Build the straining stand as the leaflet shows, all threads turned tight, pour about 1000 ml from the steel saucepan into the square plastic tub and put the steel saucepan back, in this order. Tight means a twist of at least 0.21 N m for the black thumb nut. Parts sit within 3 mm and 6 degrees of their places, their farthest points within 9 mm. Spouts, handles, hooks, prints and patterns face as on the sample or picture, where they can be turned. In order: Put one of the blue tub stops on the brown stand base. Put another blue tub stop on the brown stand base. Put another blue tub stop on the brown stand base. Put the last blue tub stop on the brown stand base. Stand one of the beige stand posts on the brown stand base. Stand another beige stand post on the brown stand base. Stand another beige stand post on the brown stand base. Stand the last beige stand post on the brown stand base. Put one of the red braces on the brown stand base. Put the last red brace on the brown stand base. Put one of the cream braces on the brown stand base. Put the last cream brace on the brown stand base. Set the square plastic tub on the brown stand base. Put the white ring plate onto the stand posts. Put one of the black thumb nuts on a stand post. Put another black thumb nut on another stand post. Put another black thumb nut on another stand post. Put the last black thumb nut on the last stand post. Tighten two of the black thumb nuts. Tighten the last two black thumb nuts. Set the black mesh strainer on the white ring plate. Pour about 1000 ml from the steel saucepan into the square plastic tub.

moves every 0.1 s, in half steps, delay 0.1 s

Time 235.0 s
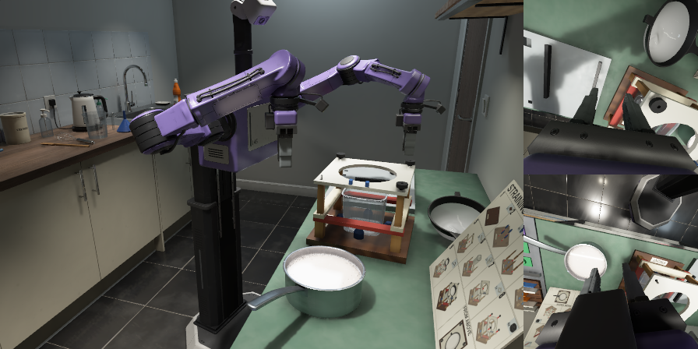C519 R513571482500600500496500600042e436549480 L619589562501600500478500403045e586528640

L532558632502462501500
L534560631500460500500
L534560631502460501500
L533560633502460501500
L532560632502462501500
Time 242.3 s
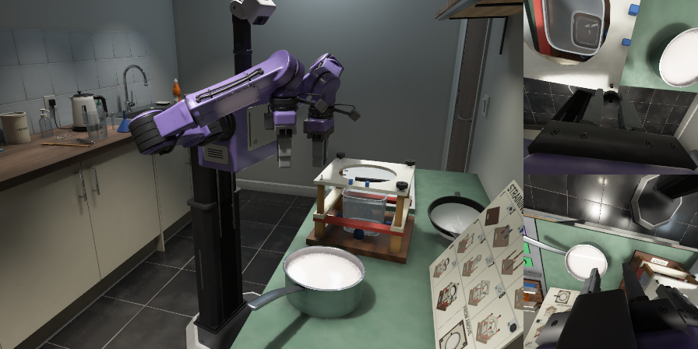C519 R512571482500600500496500600042e436549480 L540583515500600500458501409029e555525598

hold
L501500498
hold
hold
hold
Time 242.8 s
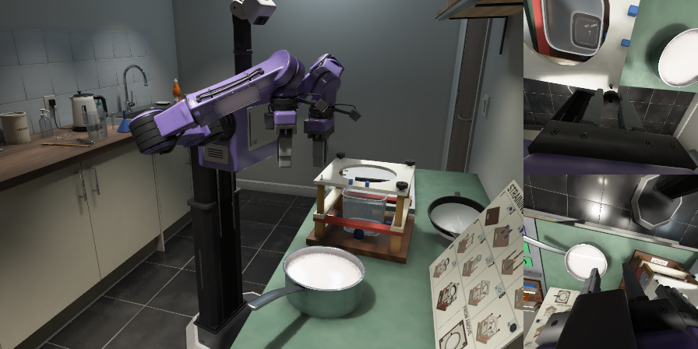C519 R513571482500600500496500600042e436549480 L540583515500600500458500409029e555525598

L503514502500502500500
L503528502
L503538502
L504534500
L502528501
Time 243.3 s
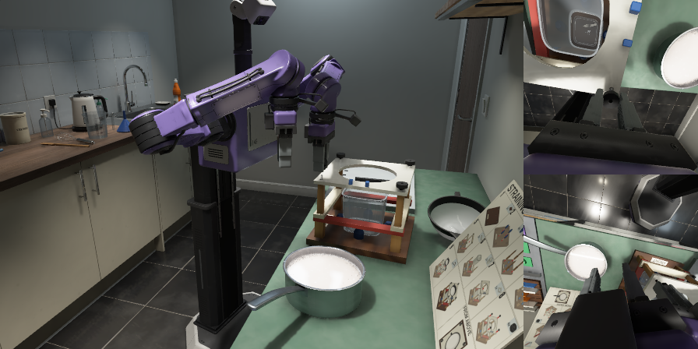C519 R513571482500600500497500600042e435549480 L540587515500600500457500410029e556526597

L502522501
L499516502
hold
L500512500
hold
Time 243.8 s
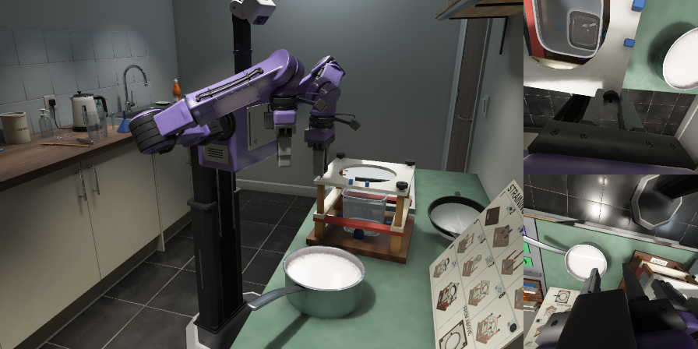C519 R512571482500600500496500600042e435549480 L540589515500600499457500410029e557527597

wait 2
L500508500
L502504501
L504504498
L508504498
L507504500
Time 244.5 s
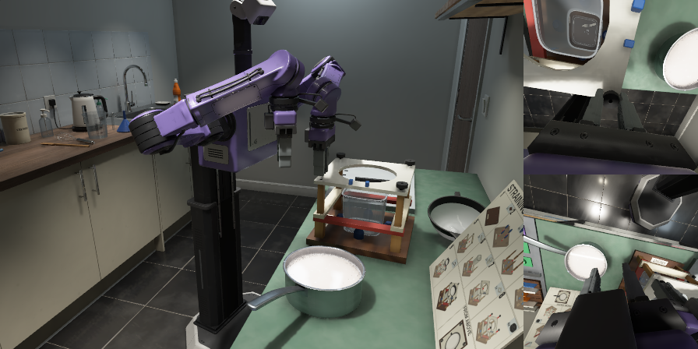C519 R512571482500600500497500600042e435549480 L541589515500600500457500410029e557527597

L504504505e509506501
L500504507
L497504508
L497504505
L493504503
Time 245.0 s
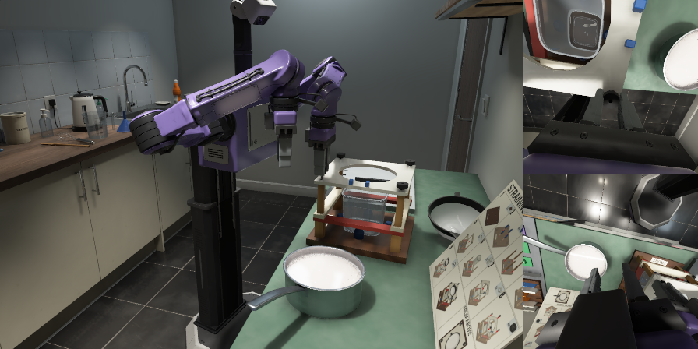C519 R513571482500600500497500600042e435549480 L541589516500600500457500410029e558527598

L493504500
L492504497
L494504494
L497504493
L500504493
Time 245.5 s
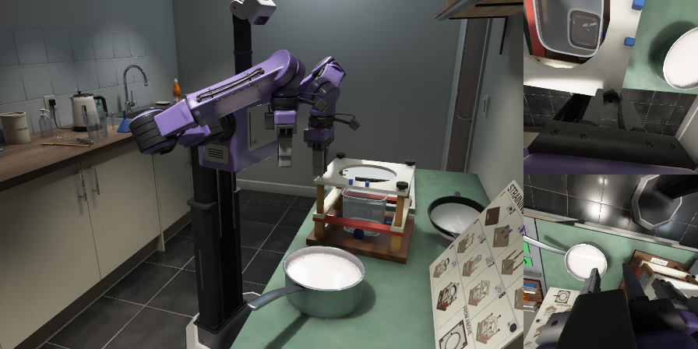C519 R513571482500600500496500600042e436549480 L540589516500600500457500410029e557527597

L503504492
L506504494
L507504497
L509504501
L508504503
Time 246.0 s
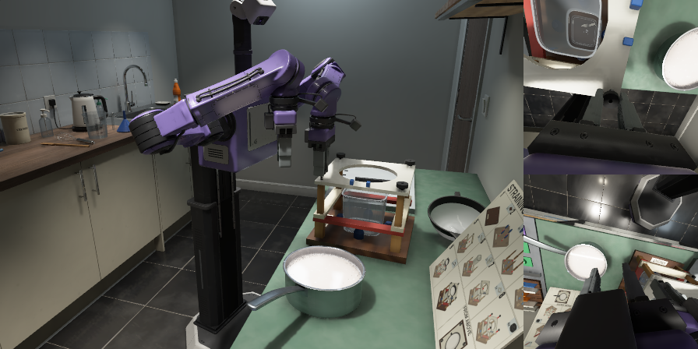C519 R512571482500600500496500600042e436549480 L541589514500600500457500410029e557528597

L504504505
L498504506
L497508505
L496512502
hold
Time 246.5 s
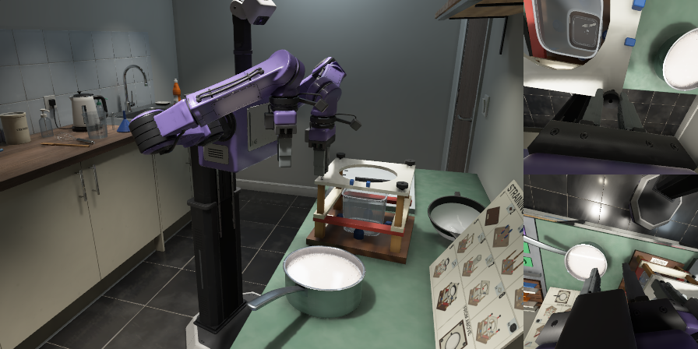C519 R513571482500600500497500600042e435549480 L541589515500600500457500410029e557527597

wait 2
L500508500
L500504500
L506504499
L508504498
L509504501
L506504506
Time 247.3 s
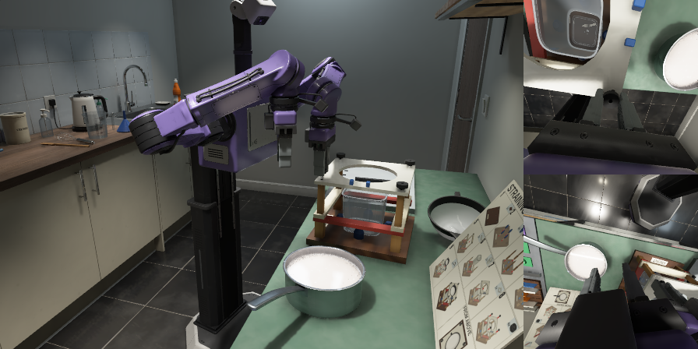C519 R512571482500600500497500600042e436549480 L541589515500600500457500410029e557528597

L502504508
L499504509
L496504507
L492504505
L490504501
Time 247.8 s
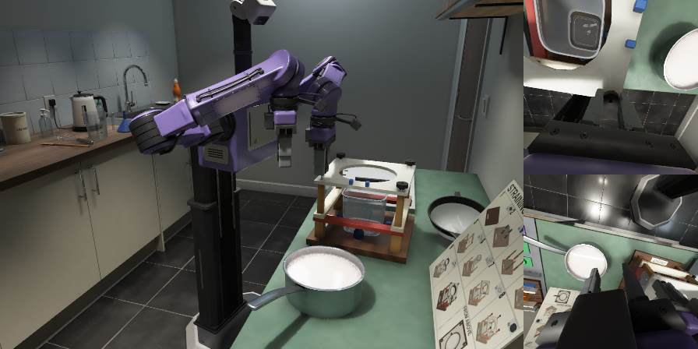C519 R513571482500600500497500600042e435549480 L541589516500600500457500410029e558527598

L491504496
L493504493
L495504490
L499504490
L504504491
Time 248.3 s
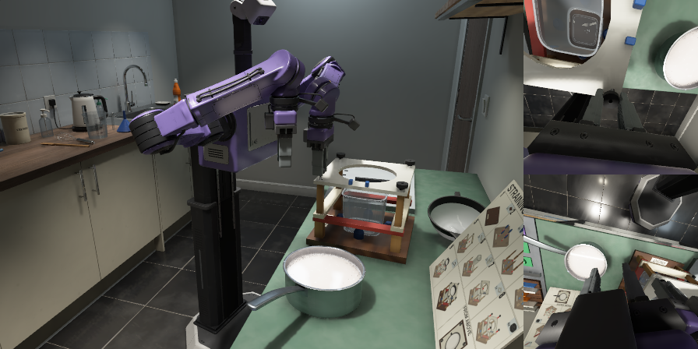C519 R513571482500600500496500600042e436549480 L540589515500600500457500410029e557527597

L509504494
L512504496
L512504500
L509504504
L503504507
